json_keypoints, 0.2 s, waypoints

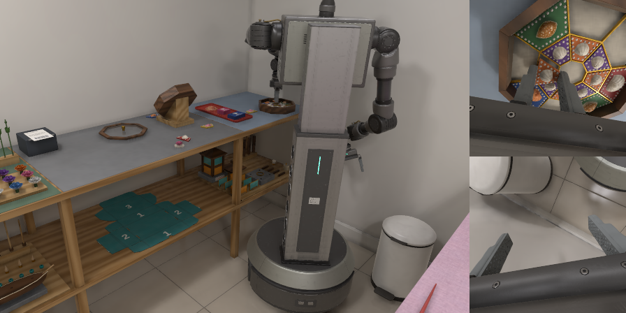R 259 -278 534, -29 -31 -90, 8 93 -35, 110. L 616 128 831, 0 -1 -100, -100 -5 0, 30. Base. Camera -1609 326 1423, 91 2 -40, 3 -100 3
{"right": {"points": [294.4, -240.0, 642.9, 254.0, -338.2, 557.2, 264.5, -216.9, 511.7]}, "left": {"points": [615.8, 129.4, 950.5, 591.3, 126.9, 830.4, 641.4, 129.6, 830.6]}, "base": [0.0, 0.0, 0.000]}

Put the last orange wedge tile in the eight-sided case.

{"right": {"points": [294.4, -239.9, 642.9, 253.9, -338.1, 557.2, 264.5, -216.8, 511.8]}, "left": {"points": [616.5, 129.3, 938.9, 593.5, 126.8, 818.8, 640.7, 129.4, 819.0]}}
